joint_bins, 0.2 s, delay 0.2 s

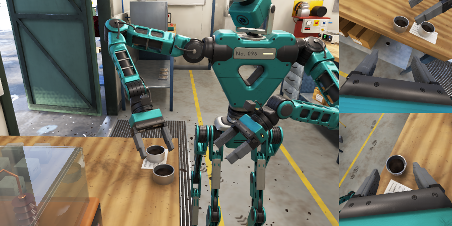R joints 7 104 -35 122 -83 12 -11, 423 -347 77, 63 37 -68, 50 -86 0, 80. L joints 54 16 -70 104 -125 52 4, 418 -143 78, 21 -77 -61, -96 -27 0, 80. Torso joints 218. Camera 1135 -299 509, -92 -1 -40, -2 100 1

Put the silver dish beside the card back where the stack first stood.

122 93 147 118 93 156 143 218 128 128 128 128 128 128 128 216 128
